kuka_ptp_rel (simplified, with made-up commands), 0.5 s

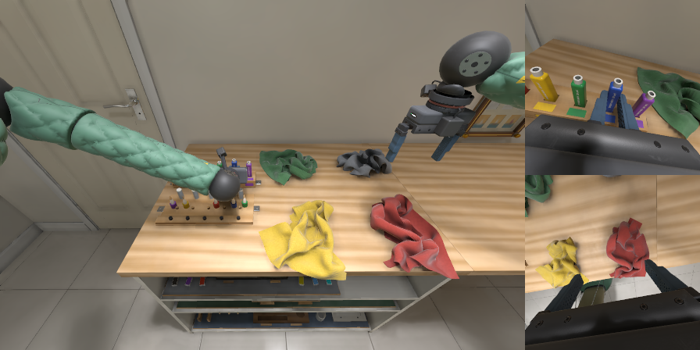R joints 104 78 -84 130 -75 103 -127, 536 -399 260, 0 0 -100, 0 -100 0, 110. L joints 106 35 -126 130 15 -80 -63, 728 86 81, 91 -2 -42, -3 -100 -1, 19. Torso joints 564. Base. Camera 145 -5 533, 77 -2 -64, -3 -100 0

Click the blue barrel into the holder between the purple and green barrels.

R: PTP_REL {A1 -0.05, A2 -0.19, A3 -0.05, A4 -0.28, A5 -0.01, A6 0.03, A7 -0.08}
L: PTP_REL {A1 -0.82, A2 -0.58, A3 -0.98, A4 -0.75, A5 -1.16, A6 0.17, A7 1.00}
L: GRIP(0.0)
SET_torso({t1 -1.0})
